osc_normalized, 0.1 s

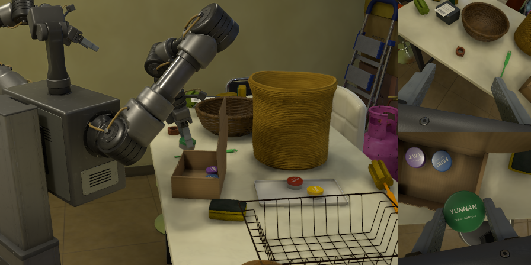R 387 -159 195, 22 -10 -97, -46 -89 -2, 51. L 424 402 420, 78 -17 -60, -20 -98 0, 78. Base. Camera -706 -1352 800, 65 68 -34, 72 -70 -2

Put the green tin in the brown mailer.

[0.053, 0.016, -0.074, -0.029, -0.033, -0.104, 0.21, 0.000, 0.000, 0.000, 0.000, 0.000, 0.000, -0.42, 0.000, 0.000, 0.000]
